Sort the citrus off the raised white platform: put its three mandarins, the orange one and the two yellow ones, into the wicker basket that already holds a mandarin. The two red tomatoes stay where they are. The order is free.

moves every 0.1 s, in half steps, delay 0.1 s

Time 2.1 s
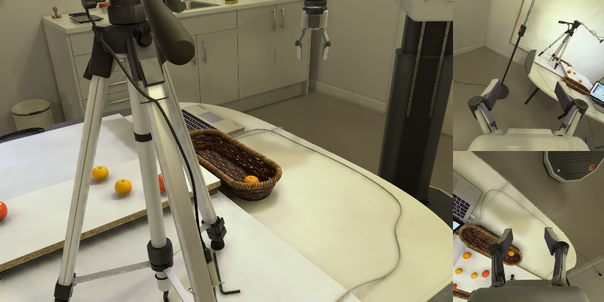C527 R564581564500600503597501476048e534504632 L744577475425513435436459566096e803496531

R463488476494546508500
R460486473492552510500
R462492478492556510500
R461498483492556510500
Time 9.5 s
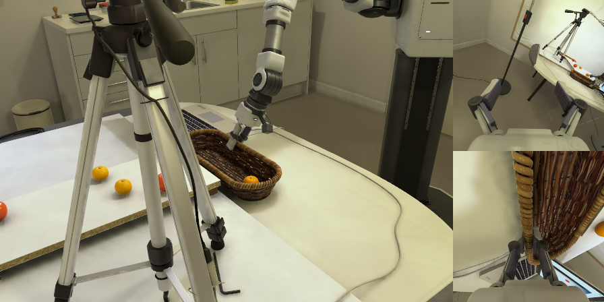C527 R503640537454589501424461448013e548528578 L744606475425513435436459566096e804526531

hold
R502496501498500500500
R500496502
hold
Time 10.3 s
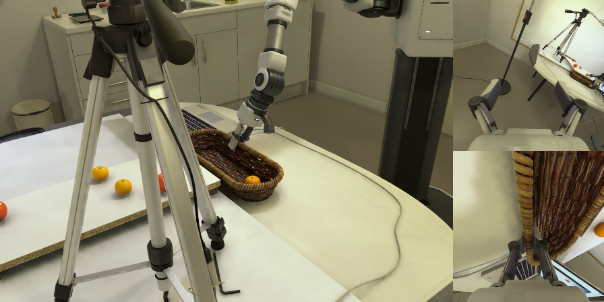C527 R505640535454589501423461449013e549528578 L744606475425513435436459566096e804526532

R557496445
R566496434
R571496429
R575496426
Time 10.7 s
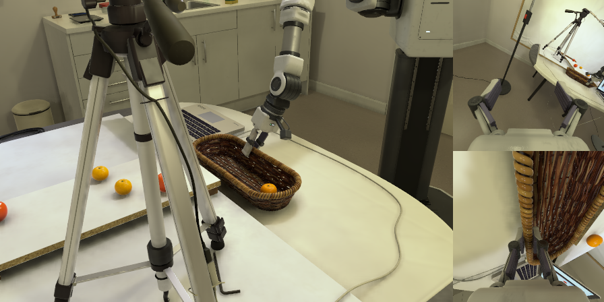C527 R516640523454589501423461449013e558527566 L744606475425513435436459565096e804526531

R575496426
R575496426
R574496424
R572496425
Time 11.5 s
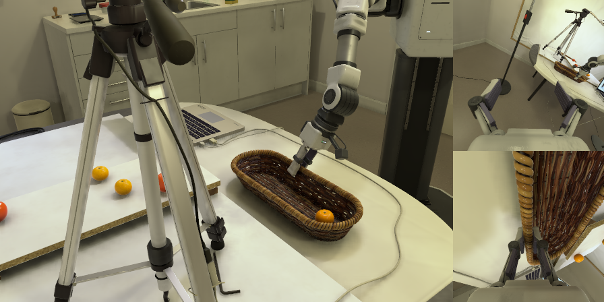C527 R546639492455589502423462449013e587532543 L744606475425513435436459565096e804526532

R564496433
R556498441
R542498455
R532498470
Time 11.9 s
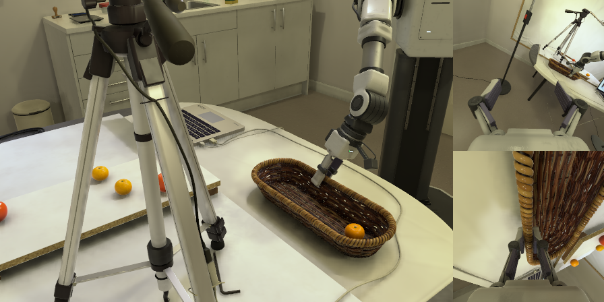C527 R558639479455589502423462449013e598539537 L744606474425513435436459565096e804526532

R519498483498498500500
hold
hold
hold
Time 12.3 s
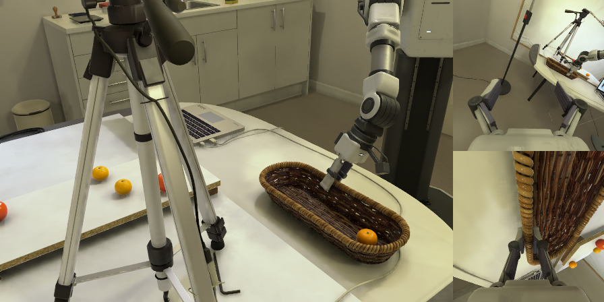C527 R562639475455589501424461448013e602542536 L744606474425513435436459566096e804526532

hold
hold
R499496502498500500500
R499498502498500500527
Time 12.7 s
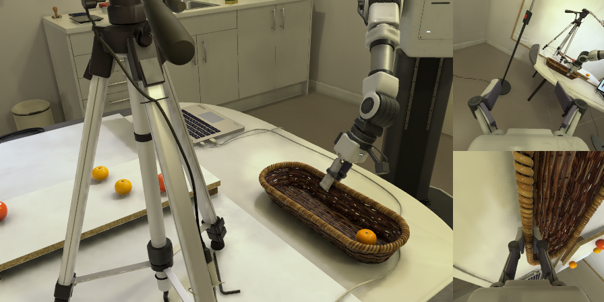C527 R562639475455589501424461448013e602542536 L744606475425513435436459566096e804526532

hold
hold
hold
hold
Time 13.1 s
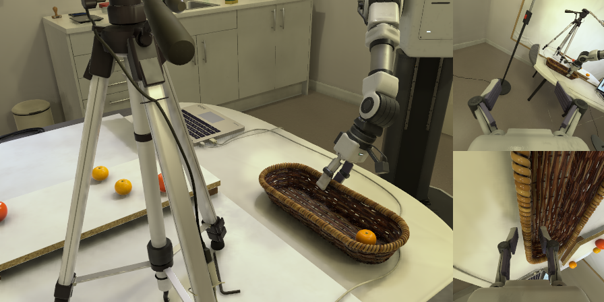C527 R562639475454589500424461448040e602542536 L744606475425513435436459566096e804526532

hold
R503490503
R511474503
R512452507498500500488
R500438518495498505500
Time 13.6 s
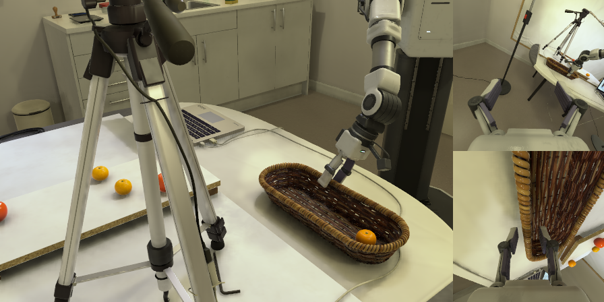C527 R563637475454589500424461448040e602540536 L744606474425513435436459566096e804526532

R468444530489498513500
R430468544484496518500
R401490551480496519500
R394500553479494522500
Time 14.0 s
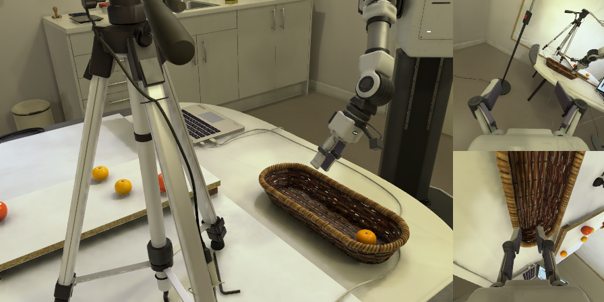C527 R555627481446584491429449451028e599526539 L744606475425512435437459566096e804526532

R394500555479494522500
R398498554479494524500
R396498554479496524500
R395498552477496524500
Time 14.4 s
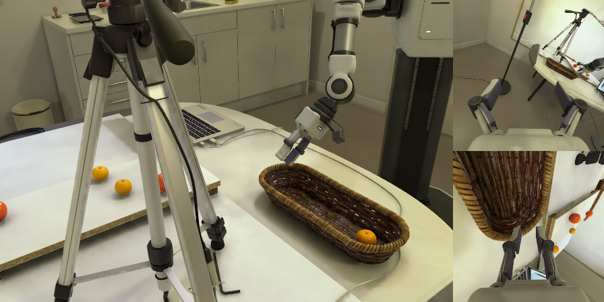C527 R534627492435573477440433456028e584523547 L744606475425513435436459566096e804526532

R395498552477494522500
R394498553477494524500
R394496553477496524500
R394496555477496524500
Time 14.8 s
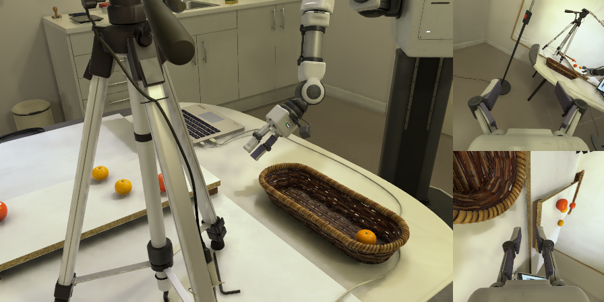C527 R513627502427558464453419466028e567526557 L744606475425513435436459566096e804526532

R395498552477494524500
R396502548478494526500
R405518532480496526500
R421540507479496524500
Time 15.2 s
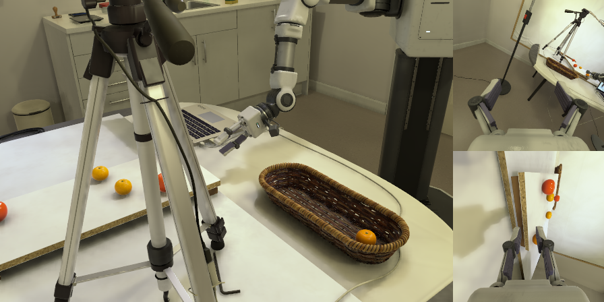C527 R492628511421539454467408478028e554535568 L744606475425513435436459566096e804526532

R446550489484496518500
R467544483489498513500
R483524488
hold
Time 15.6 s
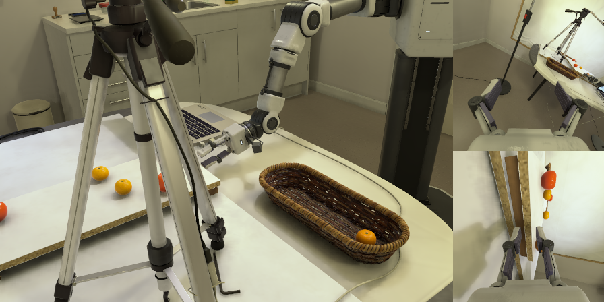C527 R482637509418526449477404486028e555553565 L744606474425513435436459565096e804526531

R500498502
hold
hold
hold
hold
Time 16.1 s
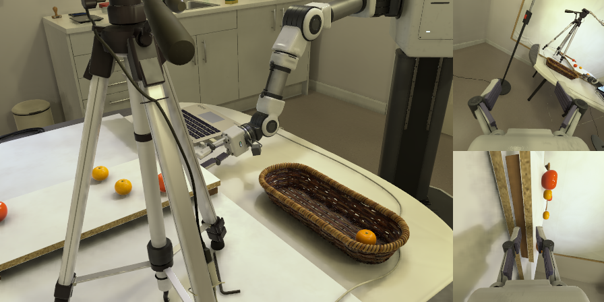C527 R481638509418526449478403487028e556556564 L744606475425513435436459566096e804526532

R500498500
R498498500
hold
hold
hold
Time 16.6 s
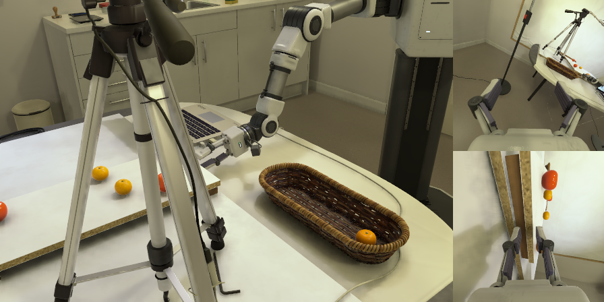C527 R481638508418526449478403487028e556556564 L744606475425513435436459566096e804526532

R500496500
R498498499500498500500
R495498497
R493500496
R493498496
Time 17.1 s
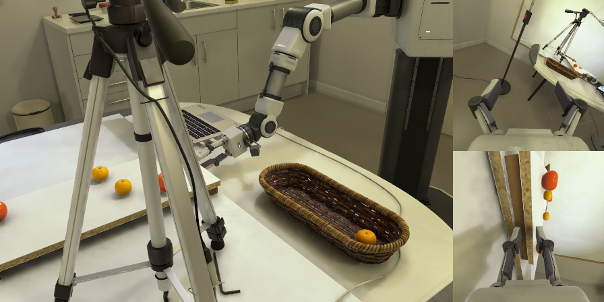C527 R480638508418526448478403487028e556557564 L744606475425513435436459566096e804526532

R493498496
R493496496
R493498496
R493498496
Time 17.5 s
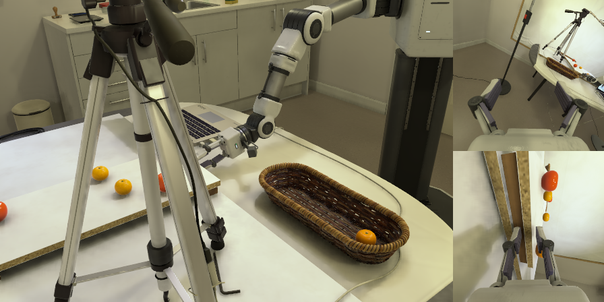C527 R478638506418526448478403486028e556559564 L744606475425513435436459566096e804526532

R493496496
R493498498
R493498498
R500496502
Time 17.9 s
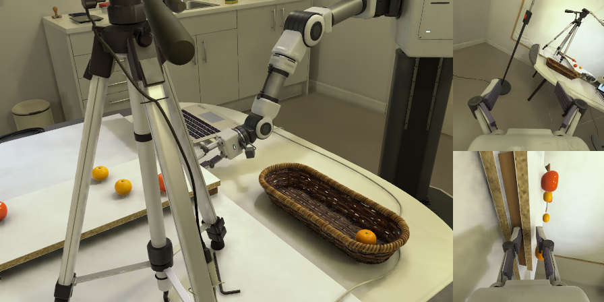C527 R477638505418526448478403486028e556560564 L744606475425513435436459566096e804526532

hold
R503498503
hold
hold
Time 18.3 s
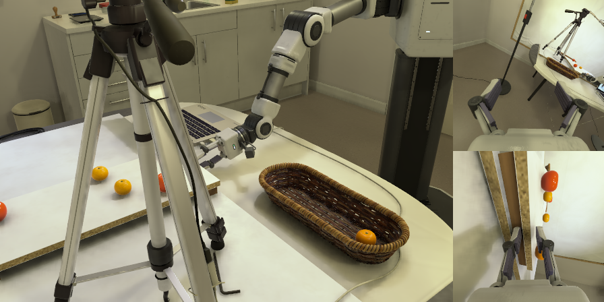C527 R477638505418526448478403486028e556560564 L744606475425513435436459566096e804526531

R500498502
R500498502500500500481
hold
hold
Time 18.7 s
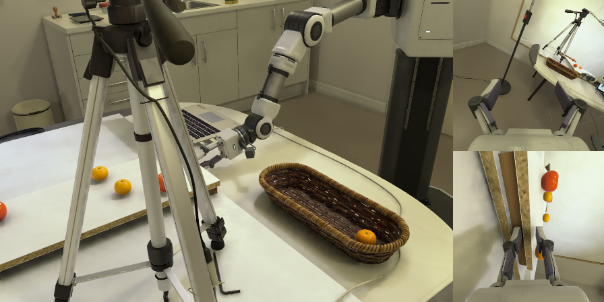C527 R477638505418526448478403486028e556560564 L744606475425513435436459566096e804526532

R500494502
hold
hold
R511492510
R523490517
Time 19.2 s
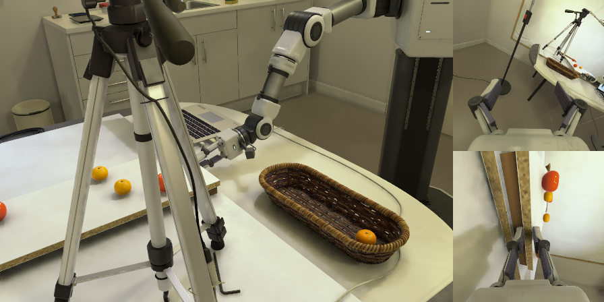C527 R477638505418526448478403486017e556560564 L744606475425513435436459566096e804526532

R540490527
R549490533
R559488541
R564490544
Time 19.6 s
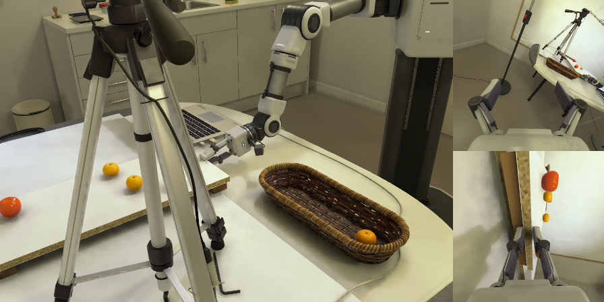C527 R485638511418525448479403486017e555555565 L744606475425513435436459566096e804526532

R567492545
R567496547
R569498547
R569500547
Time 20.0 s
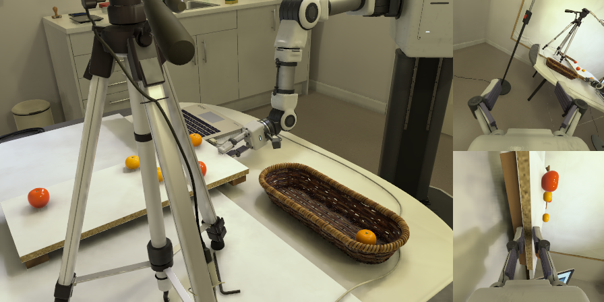C527 R498638520418525448479403486017e554548566 L744606475425513435436459566096e804526532

R569502547
R569500547
R569502547
R567502545
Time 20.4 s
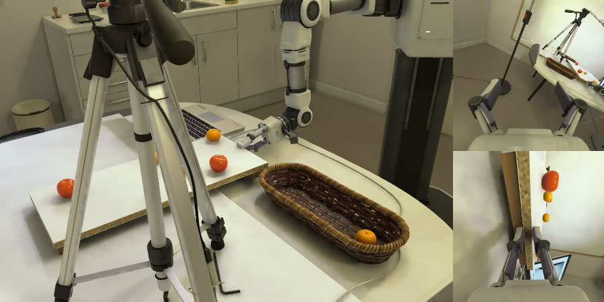C527 R510639528418525448479403487017e554547566 L744606475425513435436459566096e804526532

R569504547
R567504547
R567506547
R562504542501498498500
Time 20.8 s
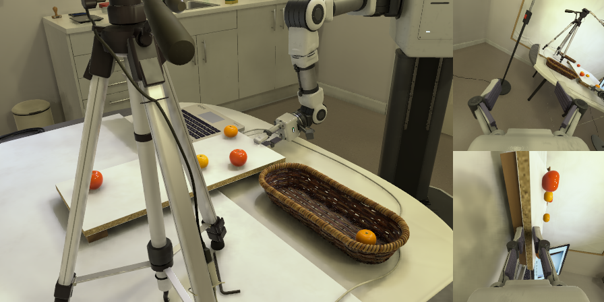C527 R525641538418525449479403487017e557549563 L744606475425513435436459566096e804526532

R554504536
R542506529
R529512520
R517514512
